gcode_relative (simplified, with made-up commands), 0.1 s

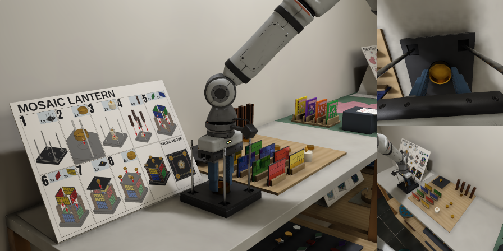R 585 292 44, 0 0 -100, 15 99 0, 43. Camera 119 1107 423, 55 -80 -24, -83 -56 -2

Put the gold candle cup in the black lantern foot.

G91 G1 X-0.3 Y0.1 Z-2.3 A0.0 B0.0 C0.0 S32.3
